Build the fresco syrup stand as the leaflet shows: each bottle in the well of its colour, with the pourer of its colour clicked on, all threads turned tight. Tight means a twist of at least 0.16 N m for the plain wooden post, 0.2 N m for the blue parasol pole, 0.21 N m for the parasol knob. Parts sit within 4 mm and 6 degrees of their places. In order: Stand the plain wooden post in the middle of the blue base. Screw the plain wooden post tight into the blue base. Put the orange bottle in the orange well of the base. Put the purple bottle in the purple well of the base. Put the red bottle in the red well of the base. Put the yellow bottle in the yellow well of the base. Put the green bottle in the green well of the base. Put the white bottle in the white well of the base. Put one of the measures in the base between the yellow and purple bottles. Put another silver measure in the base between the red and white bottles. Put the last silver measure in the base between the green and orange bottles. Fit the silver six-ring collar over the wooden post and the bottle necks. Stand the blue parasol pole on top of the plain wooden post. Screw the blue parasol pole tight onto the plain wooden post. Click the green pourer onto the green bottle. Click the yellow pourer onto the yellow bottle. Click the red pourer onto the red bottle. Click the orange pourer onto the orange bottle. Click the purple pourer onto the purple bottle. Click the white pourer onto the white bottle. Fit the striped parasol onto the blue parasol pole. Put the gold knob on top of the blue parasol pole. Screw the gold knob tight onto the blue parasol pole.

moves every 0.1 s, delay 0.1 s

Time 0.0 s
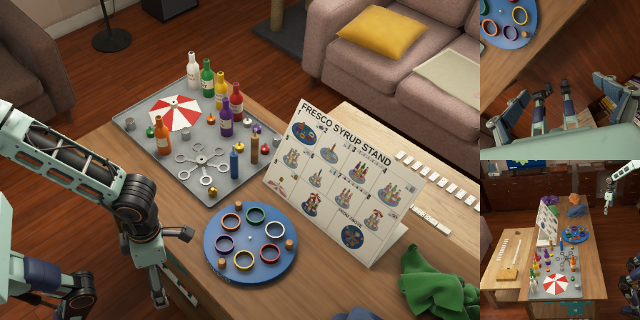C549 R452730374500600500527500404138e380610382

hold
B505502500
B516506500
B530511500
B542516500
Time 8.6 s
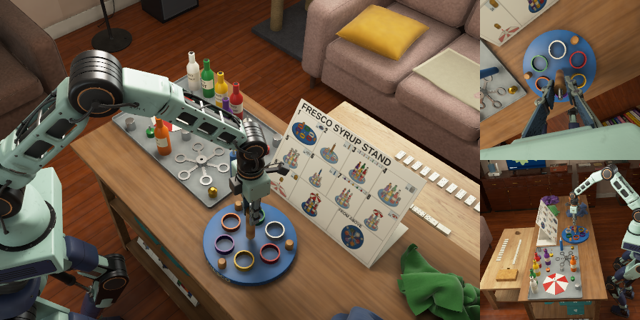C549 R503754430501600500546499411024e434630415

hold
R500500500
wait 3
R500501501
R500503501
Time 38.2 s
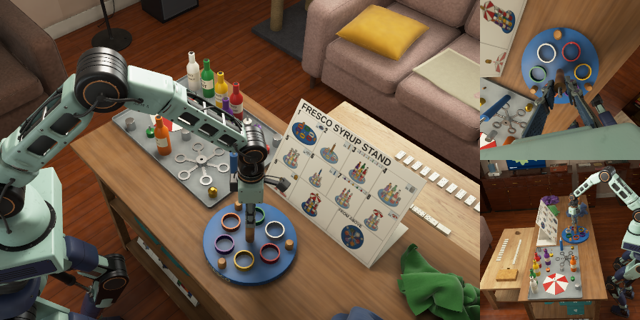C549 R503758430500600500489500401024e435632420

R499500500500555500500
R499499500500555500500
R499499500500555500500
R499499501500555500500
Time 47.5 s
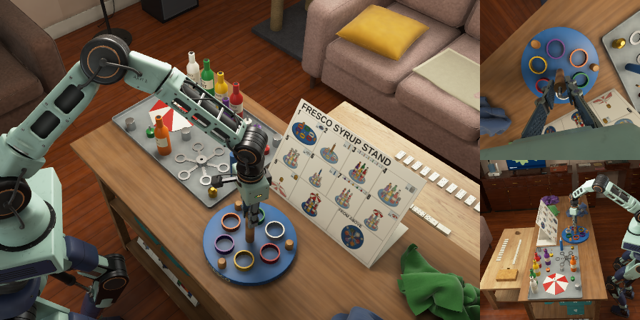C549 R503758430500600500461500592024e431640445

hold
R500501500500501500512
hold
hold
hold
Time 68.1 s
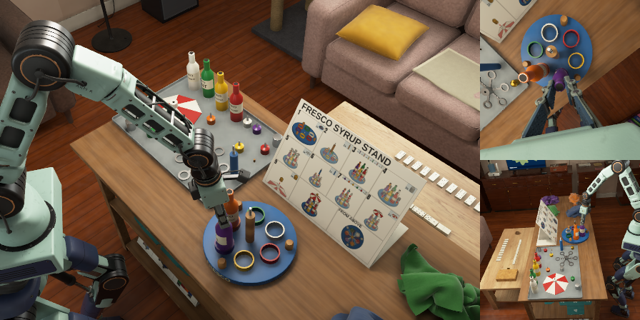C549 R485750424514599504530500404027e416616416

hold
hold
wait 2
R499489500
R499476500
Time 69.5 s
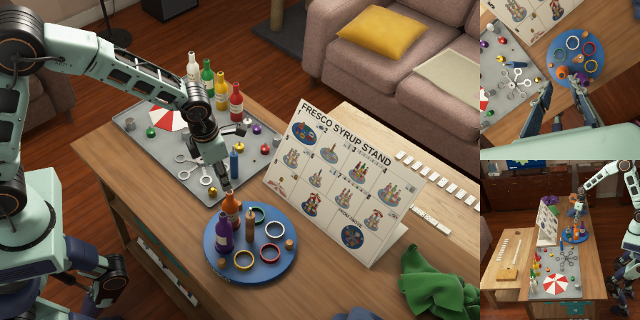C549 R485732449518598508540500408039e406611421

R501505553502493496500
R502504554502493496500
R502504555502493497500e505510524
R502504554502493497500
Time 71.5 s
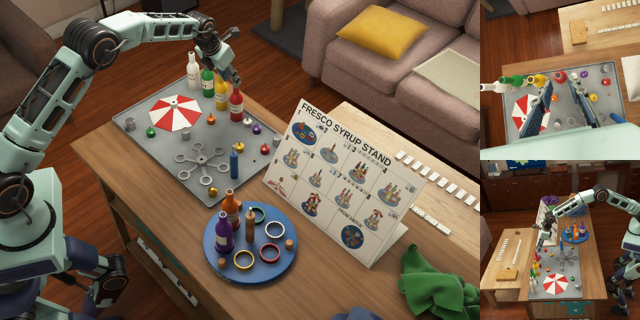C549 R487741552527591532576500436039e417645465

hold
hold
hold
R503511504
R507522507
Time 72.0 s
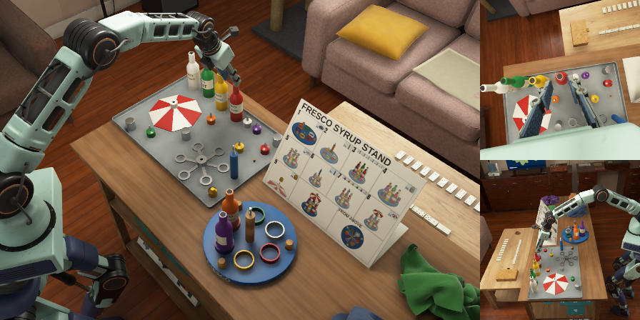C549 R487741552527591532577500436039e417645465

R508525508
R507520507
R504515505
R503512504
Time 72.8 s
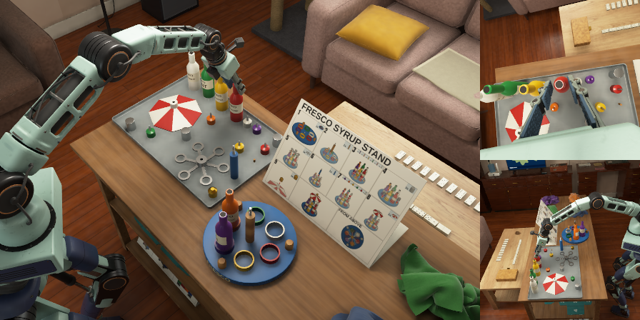C549 R491753557527591532577500436038e421657470

hold
hold
hold
hold
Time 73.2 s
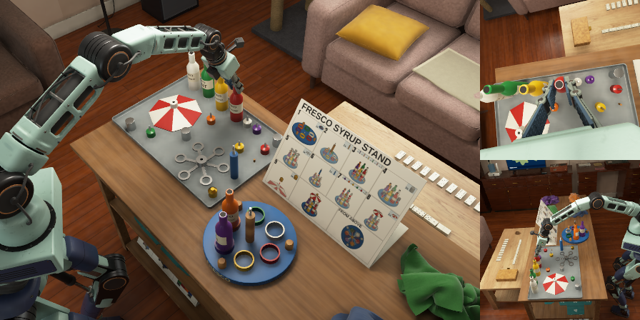C549 R491753557527591532577500436021e421657470

hold
hold
hold
R500488500
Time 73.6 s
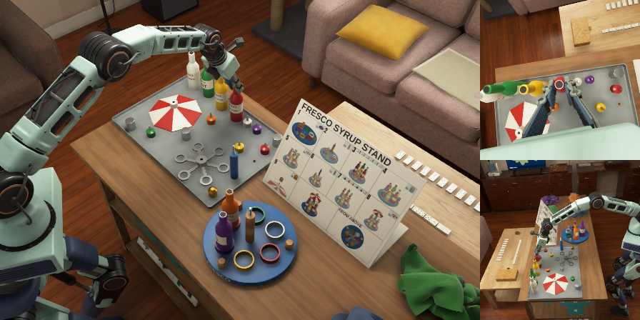C549 R491753557527591532577500436020e421657470

R500475500
R500459500
R500452498
R502451488500499500500
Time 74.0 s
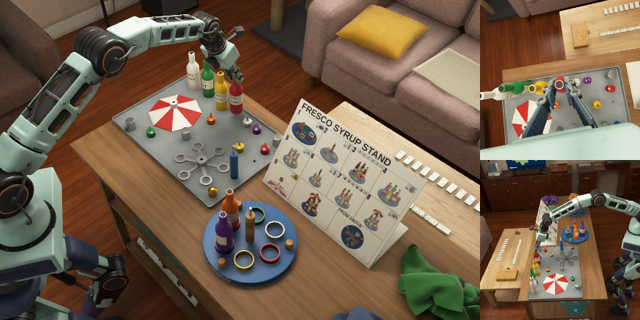C549 R491740557527590533577500436020e420653468

R504457475500498500500
R507470461500498500500
R508480452500497500500
R508488448499496501500
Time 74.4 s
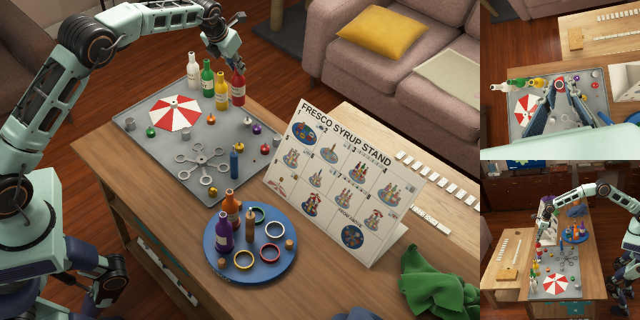C549 R494723541527590534579500438020e419635454

R509491446499497501500
R510493447499497500500
R509492447500496500500
R509492445500496501500
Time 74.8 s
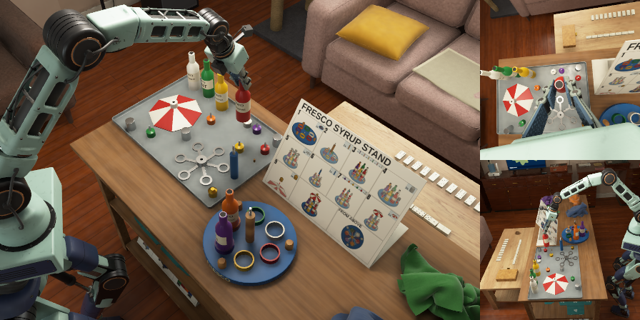C549 R497720520525590535581499442020e419627442

R510492445499497501500
R510492446499497500500
R509492448499497500500
R509491446500497500500
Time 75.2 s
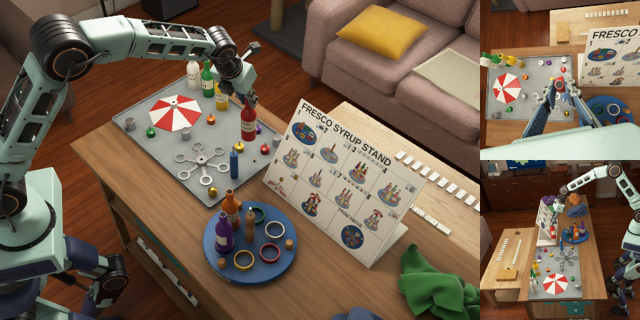C549 R502716494523590536585499447020e418619423

R509492446500496501500
R509492446500496501500
R509492447499497500500
R509492447499497500500
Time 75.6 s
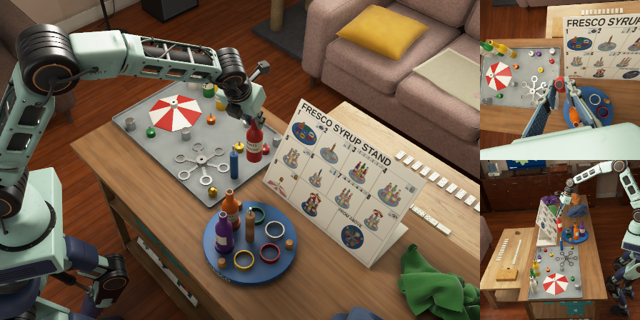C549 R506712470521590537587500451020e417616411

R510492446499497500500
R510491446500497500500
R509491447500497500500
R509492446500497500500
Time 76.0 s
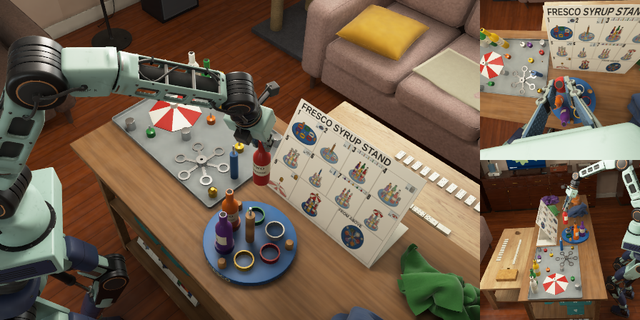C549 R511708446519590538590500456020e416615401

R509494446499496500500
R509499446499496500500
R509508450500497500500
R507525462
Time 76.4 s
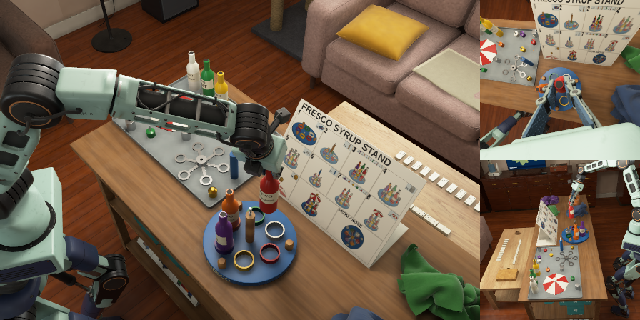C549 R514707426517591539592500460020e418617394

R504541477500499500500e515513490
R502551490
R501552498
R500546499
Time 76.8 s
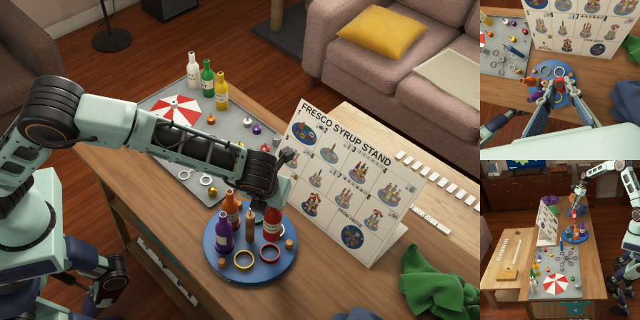C549 R516726417516590540593500462020e425623389

R500536500
R500525500
R500516500
R500507500
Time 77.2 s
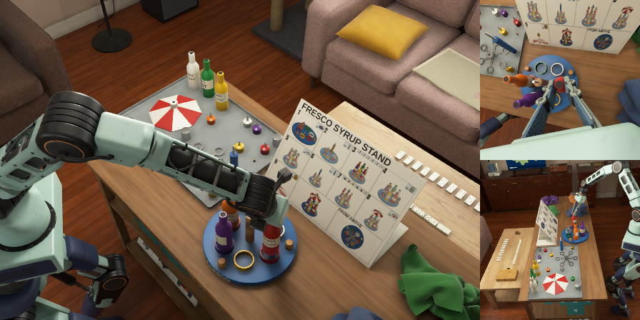C549 R516741417517590539592500462020e431629386

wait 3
R500500500
hold
hold
R500501500
R500503500500500501500
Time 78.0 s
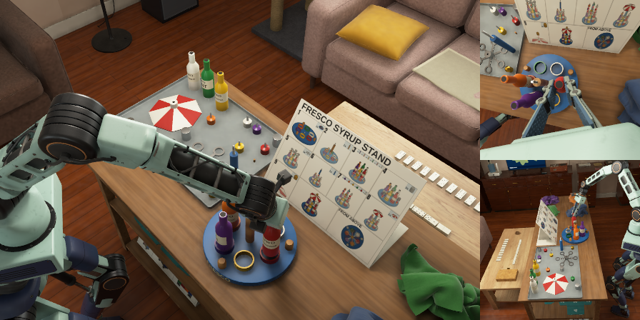C549 R516742417517590539592500462020e431630386

R500506500
R500507500
R500506500
R500506500
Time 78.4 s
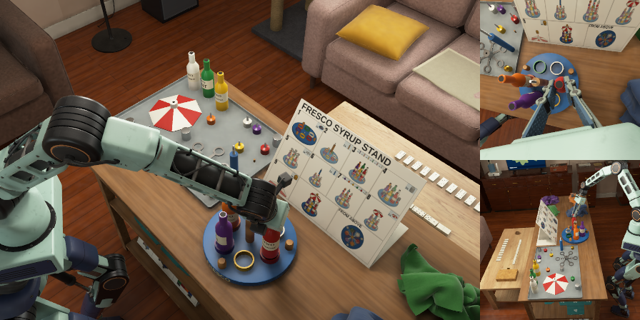C549 R516744417516591539592501462020e433631386

R500509500
R500511500
R500510500
R500506500
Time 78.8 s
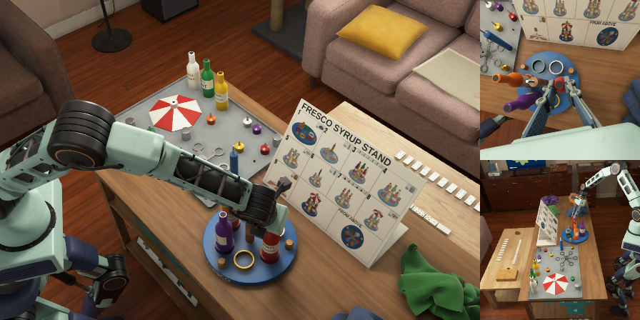C549 R516749417516591539592501462020e434633385

R500503500
hold
R500502500
hold
R500502500500500500518
hold
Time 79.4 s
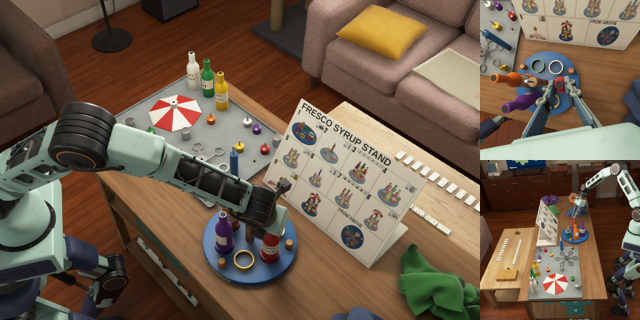C549 R516749417516590539592500462020e435633385

hold
hold
hold
hold
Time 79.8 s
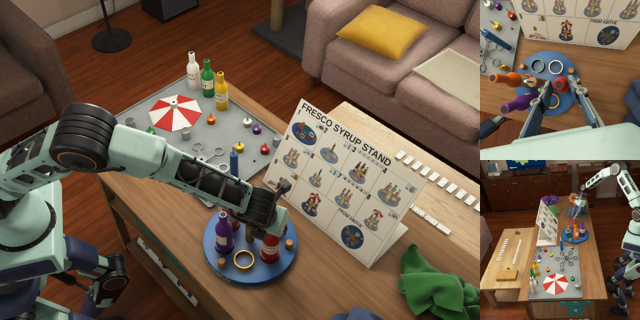C549 R516749417516590539592500462039e435634385

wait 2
R500489500
R500476500
R499462501
R498456506
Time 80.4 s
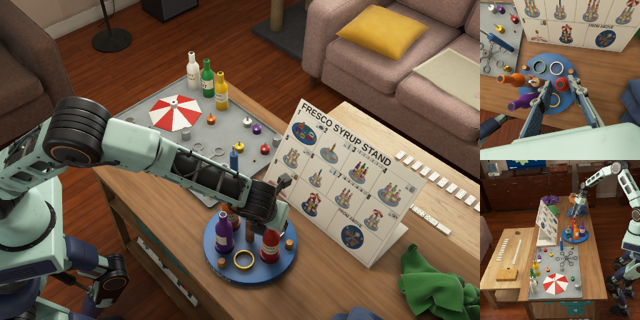C549 R516740417516590539592500462039e431629386

R494467524500501500500
R489484542500502500500
R486497552
R486502553500502500500
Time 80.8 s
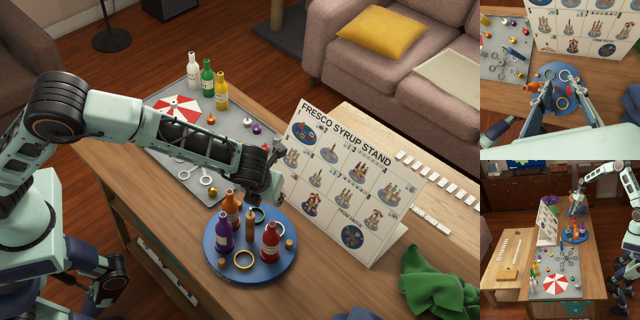C549 R513731429517591539592500460039e426623392

R486504552500502500500
R486503553500502500500
R486503553500502500500
R486504552500502500500
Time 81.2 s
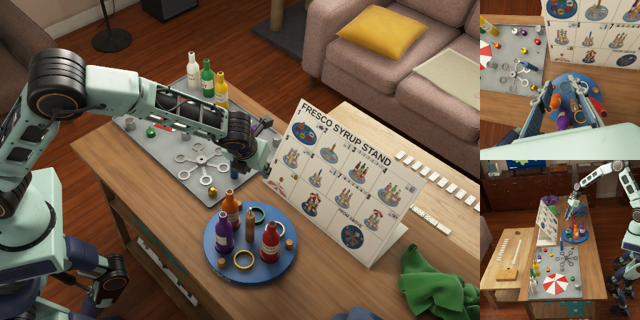C549 R506732453518591538590500457039e424620402

R485504553501502500500
R485504553501502500500
R486504553500502500500
R486504554500502500500
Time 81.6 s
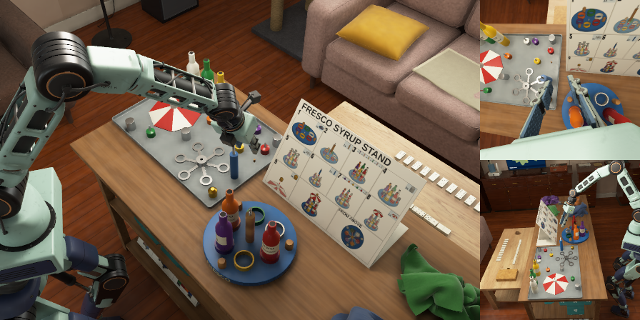C549 R499734475519591538589500454039e422620413

R486504553500502500500
R485503553500502500500
R486503552500502500500
R486504552501502500500
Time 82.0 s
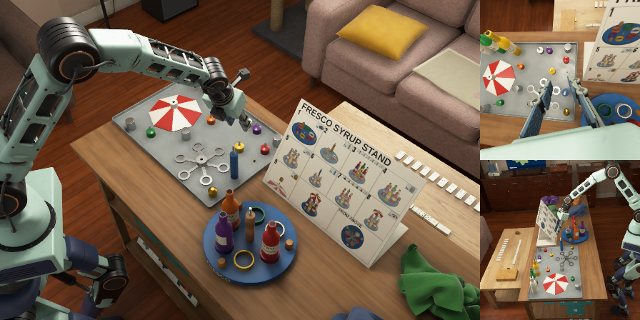C549 R492736502520591536587500451039e421623431

R486504552501502499500
R485503552500502499500e489511538
R485503553500502500500
R486504552500502500500
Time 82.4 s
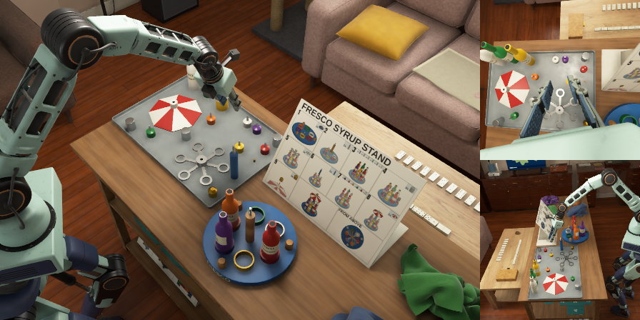C549 R485737525521591536586500448039e417628447

R487504551501502500500
R485503552501502500500
R485503551500502499500
R486504551500502499500
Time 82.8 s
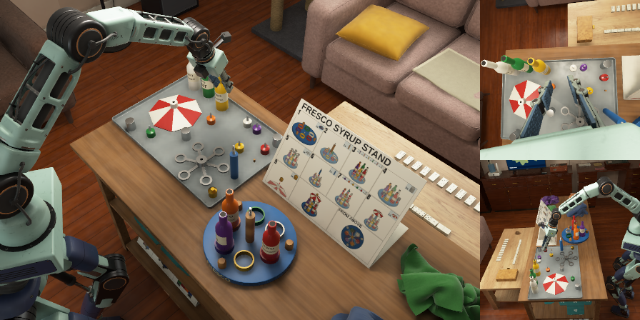C549 R480739545522591535584500446039e414635458

R488504543501502499500
R491503535501502500500
R494501525
R496501516
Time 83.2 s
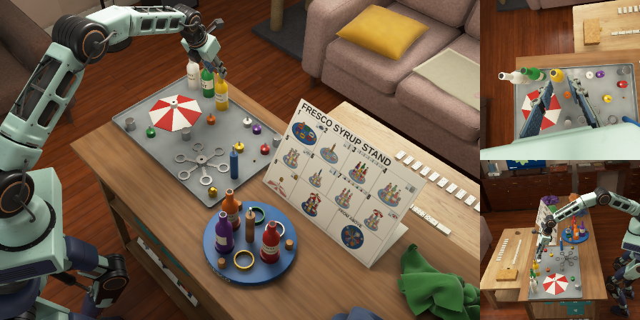C549 R474740564523591534582500443039e410648472

R498500507
hold
R500500500
hold
hold
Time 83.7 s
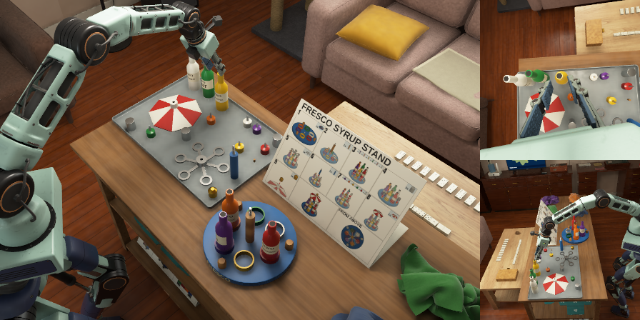C549 R474741566524591535582500443039e410649473

hold
R504511505
R507522509
R507527510
R506522509
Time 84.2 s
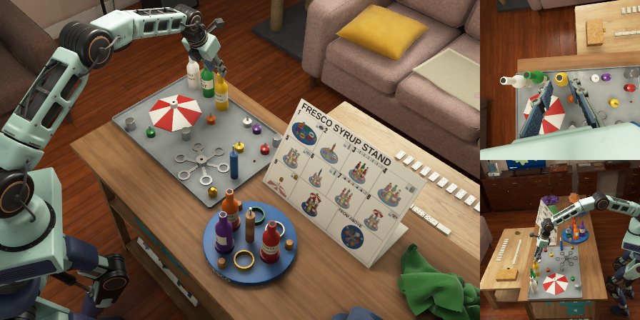C549 R475745568523591535583500443039e411654475

R505516507
R503512504
R501506502
hold
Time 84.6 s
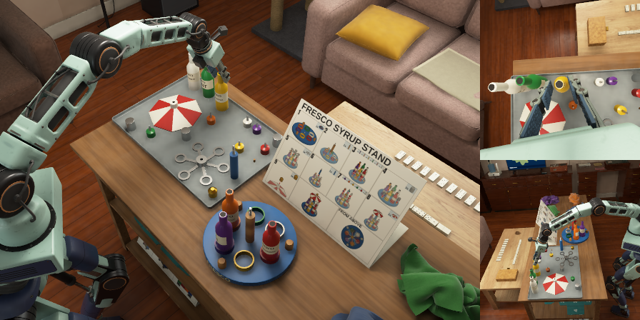C549 R477754571523591534582500443039e414662478

hold
R500500500500500500461
hold
hold
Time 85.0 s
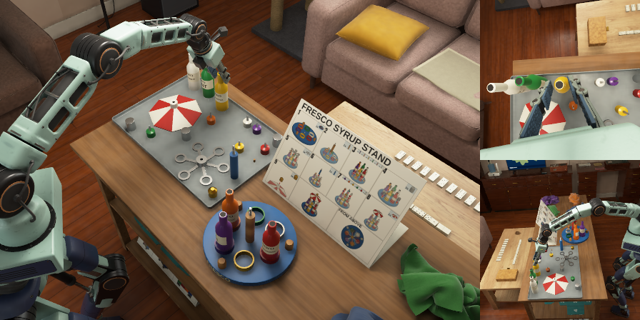C549 R477753571524591535582500443038e414662478

hold
hold
hold
hold
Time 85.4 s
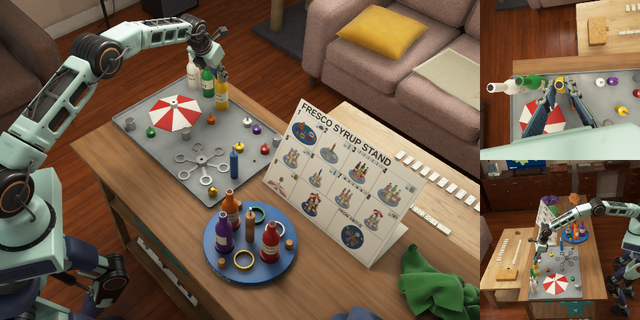C549 R477753571524591535582500443021e414662478

hold
R499489499
R497477496
R493464490
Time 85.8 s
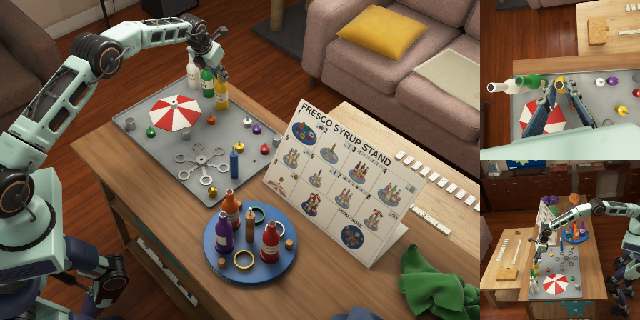C549 R477752571524591535582500443020e413661477

R489458484
R486453480
R486454478
R490459472499500500500
